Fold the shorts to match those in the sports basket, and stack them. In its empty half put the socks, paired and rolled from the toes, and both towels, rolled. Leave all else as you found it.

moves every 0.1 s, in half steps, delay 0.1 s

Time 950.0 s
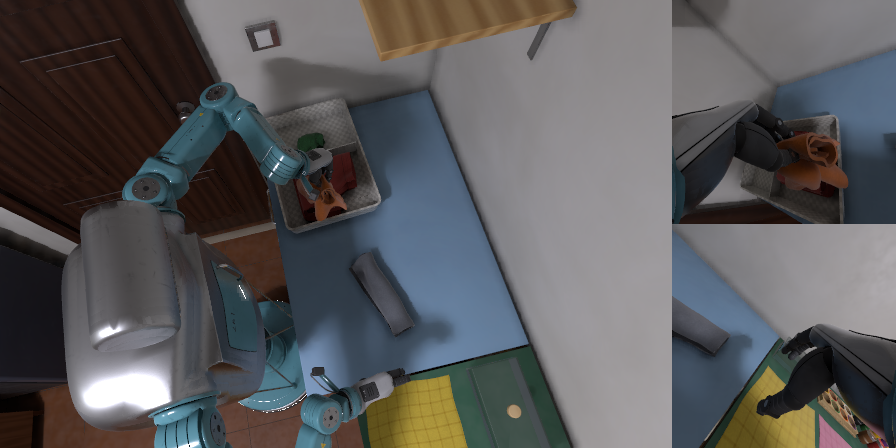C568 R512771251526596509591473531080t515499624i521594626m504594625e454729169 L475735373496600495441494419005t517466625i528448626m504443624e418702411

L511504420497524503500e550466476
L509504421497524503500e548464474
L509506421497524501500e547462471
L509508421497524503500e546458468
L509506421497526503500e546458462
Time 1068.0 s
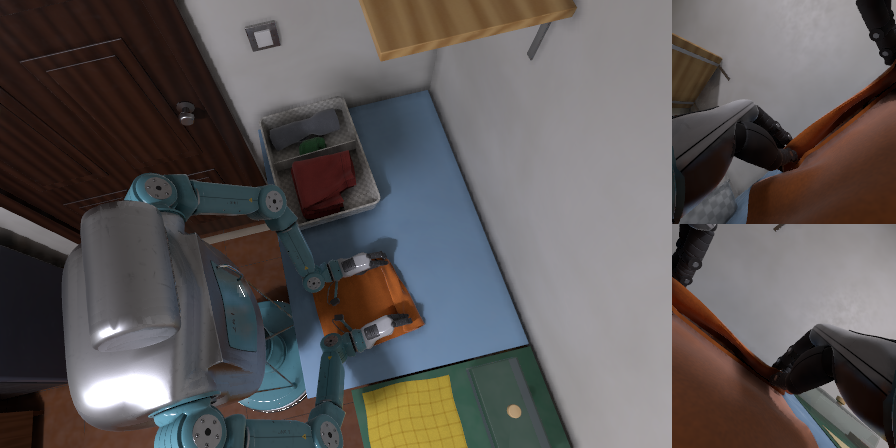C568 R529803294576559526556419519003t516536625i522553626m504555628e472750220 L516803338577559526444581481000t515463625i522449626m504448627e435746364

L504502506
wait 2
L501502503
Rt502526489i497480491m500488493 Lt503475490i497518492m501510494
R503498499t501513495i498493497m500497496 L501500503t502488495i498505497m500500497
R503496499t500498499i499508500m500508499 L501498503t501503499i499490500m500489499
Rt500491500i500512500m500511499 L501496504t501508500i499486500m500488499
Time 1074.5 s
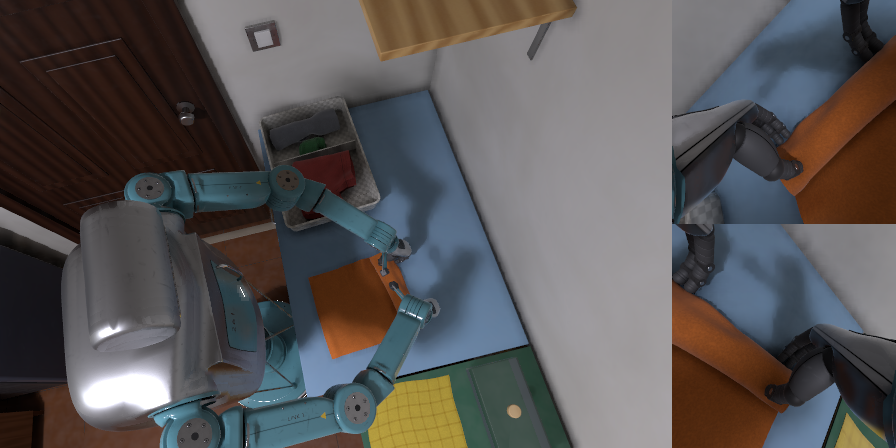C568 R537805297467594489589535530040t515519624i521575626m504575625e491727238 L521805339468594489411466470040t515481624i521426626m504426625e452723363

R498504499 L498504499
L498504499
hold
Rm500500501
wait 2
Rt500504500i500495500m500495500 Lt500494500i500505500m500505500
R498502499 L496504499
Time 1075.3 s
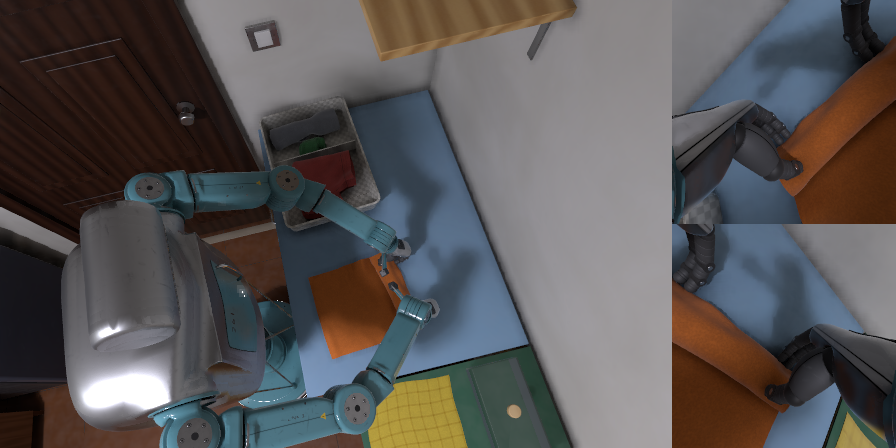C568 R536805297467594489589535530040t515519624i521574625m504574625e491727238 L521805339468594489411466470040t515481624i521426625m504426625e452723363

R496502499i500495500m500495500 L494504498i500505500m500505500
R494502498t500503500i500494500m500495500 L494502498t500495500i500505500m500505500
R494500498t500503500m500495500 L494500498t500495500i500505500m500505500
R496500499i500494500m500495500 L496502499t500495500i500505500m500505500
R496502499t500503500i500494500m500495500 L496502499t500495500i500505500m500505500
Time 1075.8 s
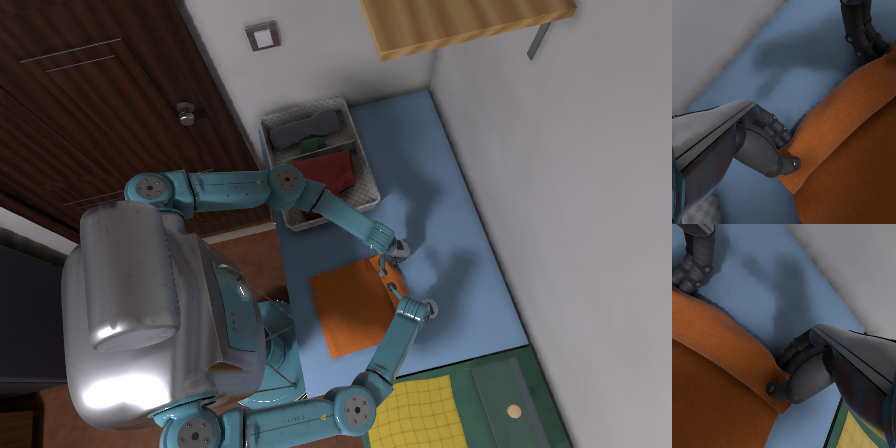C568 R535806296467594489589535530026t516524624i521566626m504565625e491727237 L520806339468594489411466470024t515473625i521435625m504434626e451724364

R494502498t500504500i500494500m500495500 L494502498t500494500i500505500m500506500
R494502498i500494500m500495500 L494504500i500505500m500506500
R495504496t499504501i500493500m500495500 L494504500t500493499i500505500m500506499
R495504496t499504500i500493499m500494499 L494504498t500492499i500506500m500507499
Rt500506500i500492499m500494500 L494504498t500497499i500506500m500507499
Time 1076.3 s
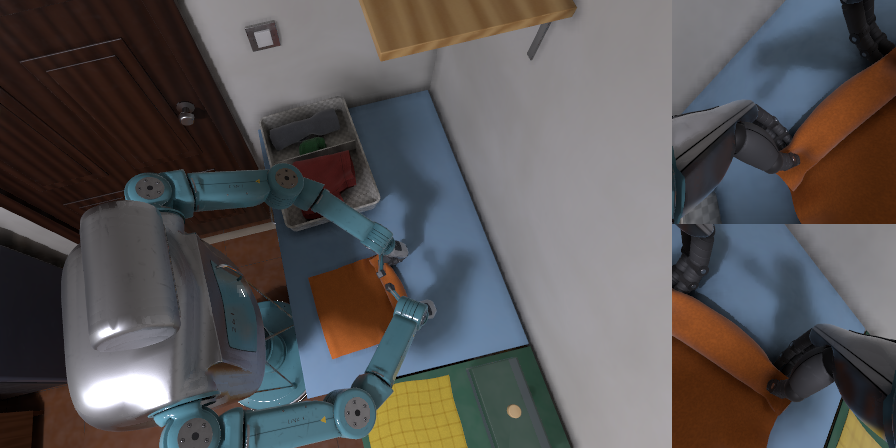C568 R534806296467594489589535530018t516527625i521559626m504559626e491728236 L519806338468594489411466470015t515470625i521440626m504439626e451724365

R494502498t500508499i500492499m500494500 L494504498i500507499
R494502498m500495500 L494504500i500508499m500502499
R495504496t500503499i499492498m500493499 L494502500i500507499
R495504496m500493499 Lt499494499i500503499m500503499
R497502497t500509498i499495498m500497498 L496502501t500484496i499508497m500507498
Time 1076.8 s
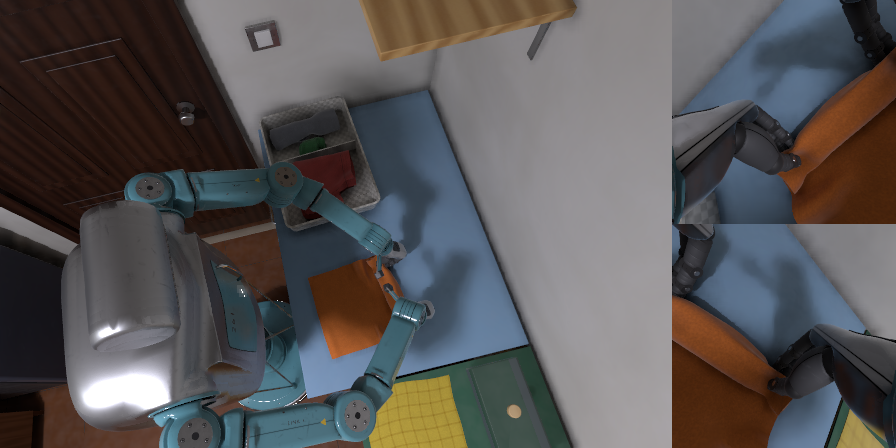C568 R533806296467594490589534530009t515528625i522553626m504553626e491728235 L517806338468594489411466470013t516472625i522446626m504442626e450724366

R499502497t501520495i499490496m501496497 Lt502474492i498514494m501510496
Rt502529490i498485493m501493495 Lt502468488i498518491m501511495
Rt503531489i498482492m501491495 L500504500i498518491
R501504498 Lm500511495
hold
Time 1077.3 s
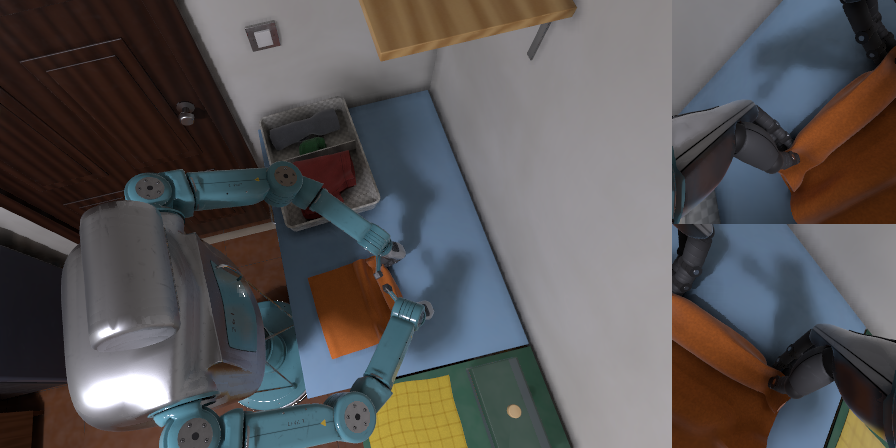C568 R533806296467594489589535530003t516532625i522549625m504551625e491728234 L517807338468594489411466470007t516468625i522447626m504445626e450724366

Rt503529489i498482492
Rm501490495 L500502500
hold
Rt503530488i498482491 Lt501471488
Rm501489495
Li495518492
R501502498502500494500 L502500501502500494500
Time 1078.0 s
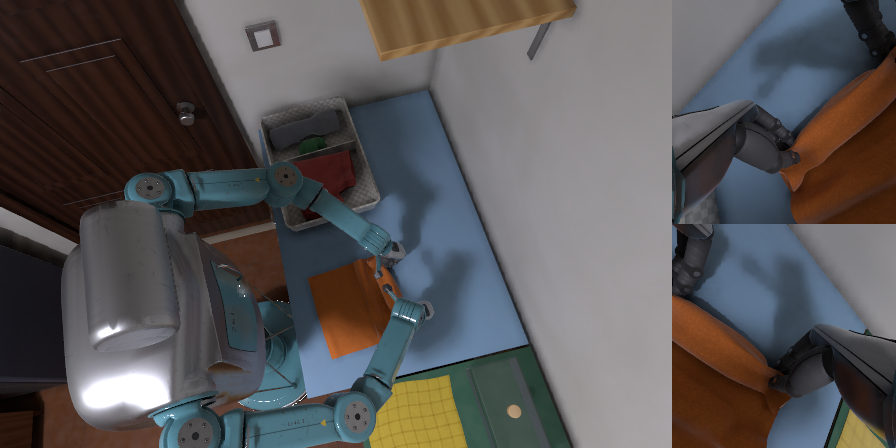C568 R533806296467594490589535530003t516532625i521549625m505550626e491728234 L517807338468594489411466470006t517468625i524448626m504445626e450724367

R503500499504500487500 L504498501504500489500
R506498500505500478500 L506494502507500479500t501470488
R510494501507500473500 L509492505509500471500m501511495
R511494499510500470500 L511490506510500470500
R510492501510500468500 L510490503510500470500
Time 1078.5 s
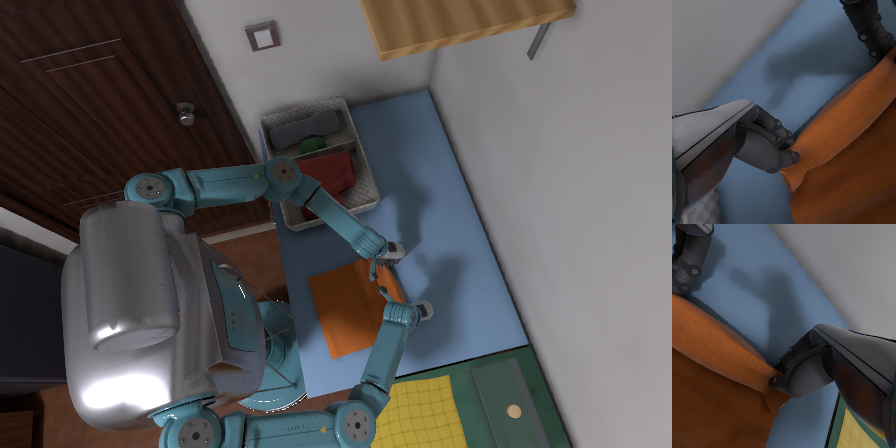C568 R535805296483598494593518531003t516532625i521549625m505551626e490729227 L519805339483598495407482468006t517468625i525447626m503445626e448724372

R510492501511500466500 L510490503510500468500i495519491
R510492501511500466500 L509492505510500468500
R510494501510500468500 L510492507510500468500
R513494500510500468500 L511494506510500468500i498521491e487514508
R513494500510500468500e486518485 L510494507510500468500e488514505
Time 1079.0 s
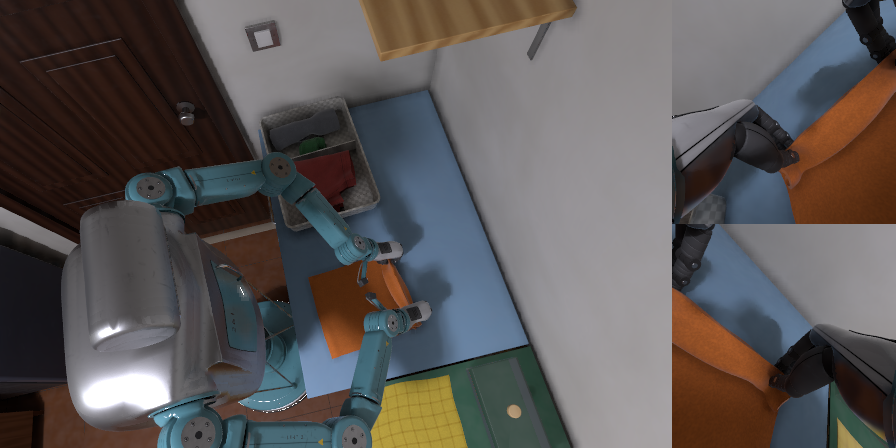C568 R538803297512599504594488532002t516533624i521550626m505551627e487734221 L522803340512599504406512468006t516466624i520446626m503445627e444728376

R512492502511500466500e485518489 L510494507510500468500e487518500
R510494501511500466500 L508494507510500468500e486522498
R508496501510500468500 L506496506510500468500e487526494
R509496499510500468500 L507498504511500466500e487526489
R507496498511500466500 L507496504511498466500t501472489
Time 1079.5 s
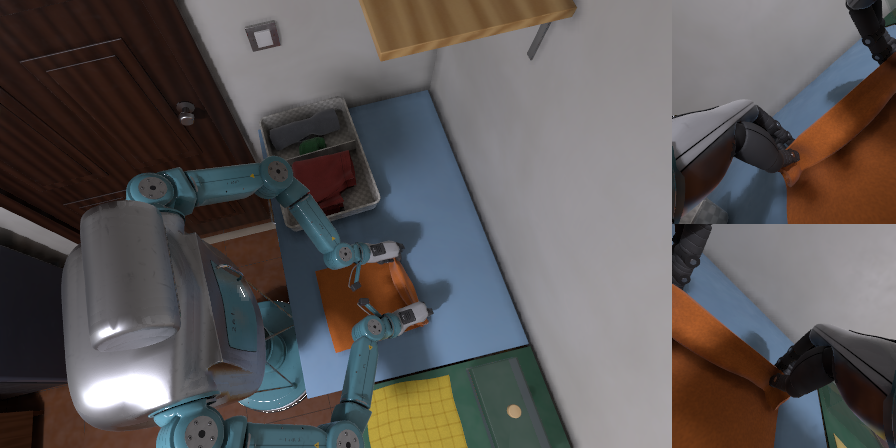C568 R541801298537592512587461529002t516534624i521551626m505552627e483738219 L525801341537592512412538471006t517466624i523446627m503445627e441732375

R505496497511500466500 L504498506512498468500
R504498499511502466500 L504498506512498468500m502513493
R505498497510502468500 L504498506511500466500
R505498497510500468500 L504500506510500468500i496523490
R503498497509500471500 L503500505511498472500
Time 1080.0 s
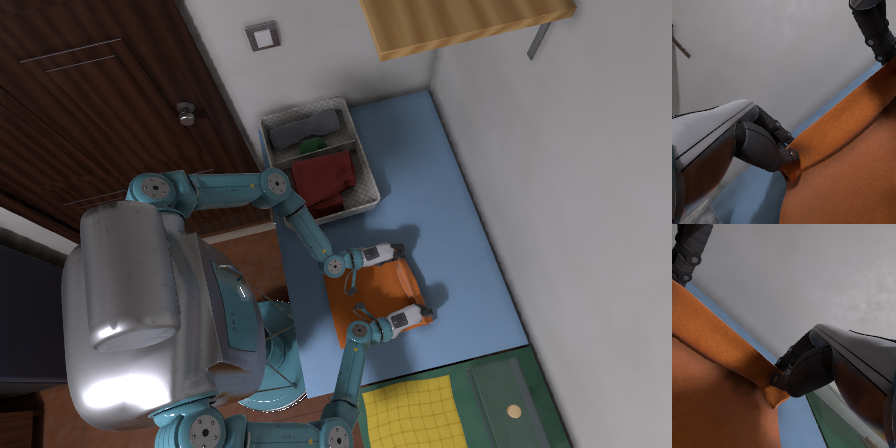C568 R543800298562576520572435524002t516535624i521551626m505552627e477745221 L527800342562576520428565476005t518464624i523445627m505444628e439739370

R503500499507500477500 L503500505509498480500
R503500499504500487500 L501500504504498487500
hold
hold
hold
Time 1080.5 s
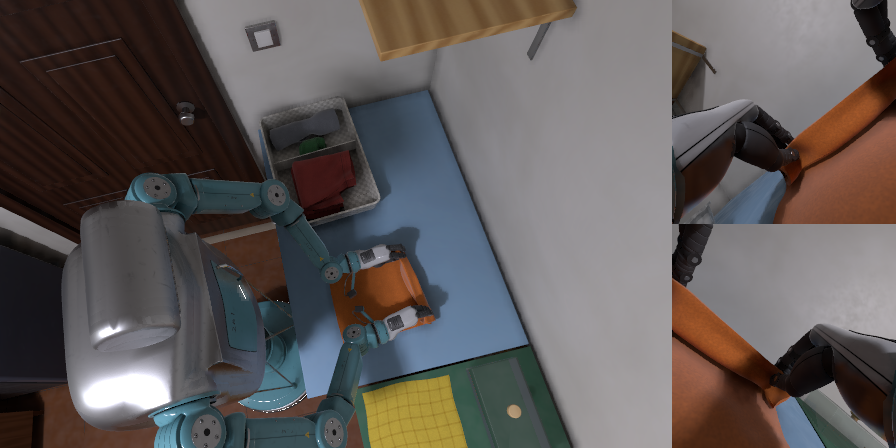C568 R544799299573564525561423520001t516535624i521551626m505552627e474748224 L528799342573564524439577479005t518464624i523444627m506443628e437742365

hold
R497500497501500496500 L496502505503498497500
R493502496502502492500 L491504503504498493500
R488506492504502489500 L483508501506498489500
R486508491504502487500 L479510502506498487500
R482508492504500489500 L477510499506498489500
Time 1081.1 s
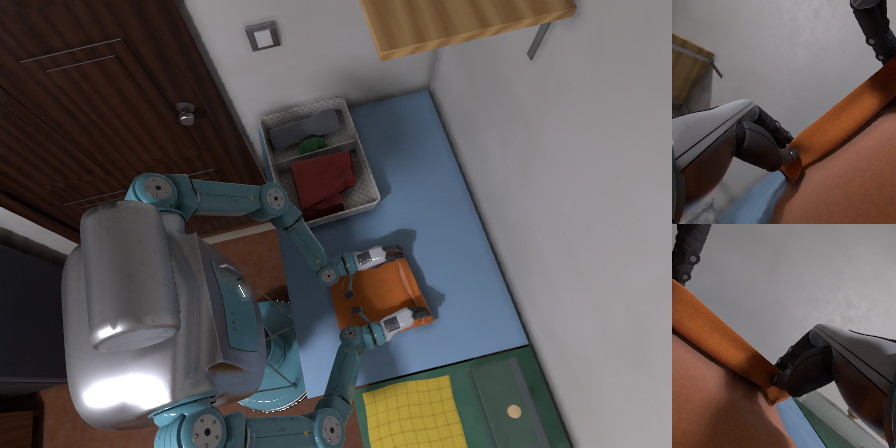C568 R542800298576559526556420519001t516535624i521551626m505552627e473749224 L526800341576560525443580481005t518464624i523444627m506443628e436744364

R482506492 L477508499
R482506490 L477506499e497504501
R482506490 L477506499
R482506490 L479506500
R482506490e499500491 L480508498
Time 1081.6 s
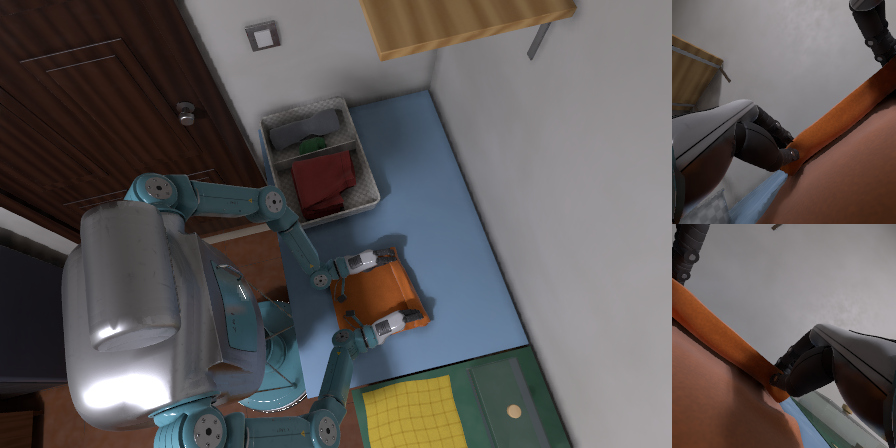C568 R536801296578556527553417518001t516535624i521551626m505552627e470752223 L520801339578556526446583483005t518464624i523444627m506443628e434746363

R482506490497502501500 L480508498499498502500
R485506489497502503500 L480508498499498504500
R486508491499502504500 L483508501501498504500
R490506493 L487506502501498504500
R496504494499500502500
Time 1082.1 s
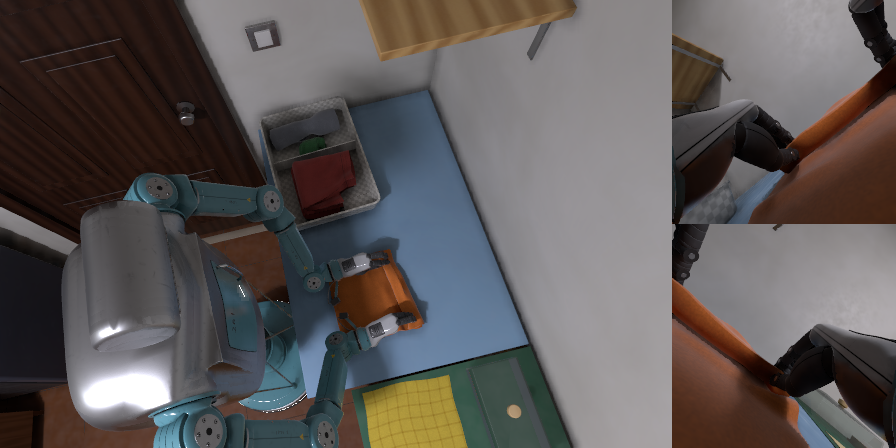C568 R532803295577558526555419518001t516535624i521551626m505552627e469752221 L515803338577558526445581482005t518464624i523444627m506443628e432747365

hold
R503500497
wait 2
Rt502524491i498482492m500490494 Lt500476490i497521491m499512493
R503498497t501512496i500495497m499500496 L500500506t498488496i498506497m499504496
R503496497t499498500i500509500m499510498 L500498506t498503499i500496498m499494497
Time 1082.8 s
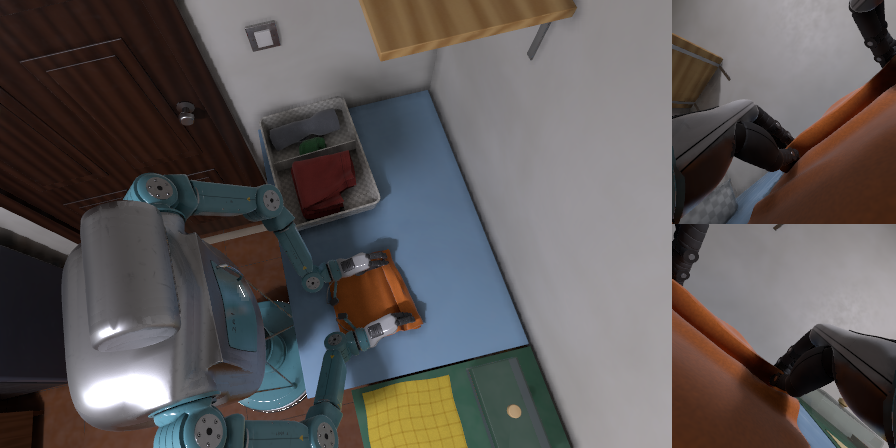C568 R532803295577559526556419518001t516535624i521551626m505552627e469752220 L515803338577559526444581482005t518464624i521444627m505443628e432747365

R503496497t499493500i499513499m499511498 L500496506t498508500i503491498m500492498
R503496497t499491501i499514499m500512500 L501496504t497509500i501492498m500493498
R501494498t499492501i499510499m500507500 Lt497507500i501493498m500495499
R496496499t500497500i500503500m500503500 L496498499t499503500i500498500m500498500
R492498498 L492496498t500500501m500500501
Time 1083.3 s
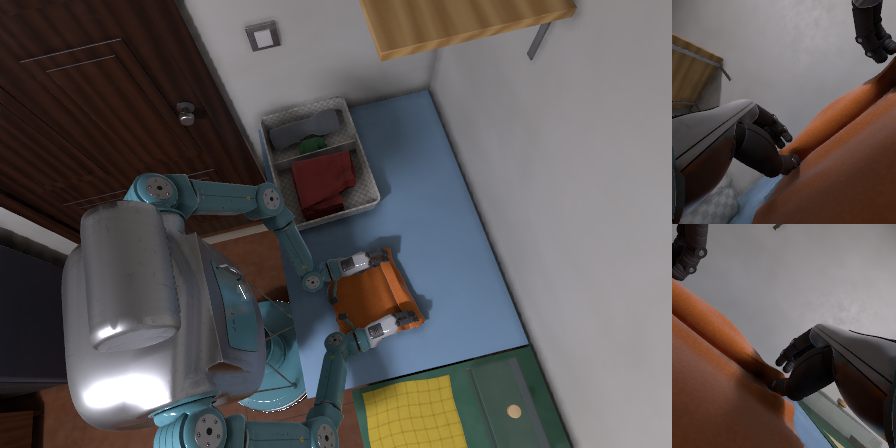C568 R532802294577559526556419518024t515527624i521567625m504566625e470751219 L515802338577559526444581481025t515473624i522433624m504434625e432747366

R489498496t500501500m500499500 L489498496t501495500i499500501
R489496496i500499500 L489498496t501489498i500503499m500502499
R488498498 L489498496t501485496i500507498m500504498
R490498499 L490498497t501491498i500505499m500503499
R492498498 L494500498t500498500i500501500m500501500
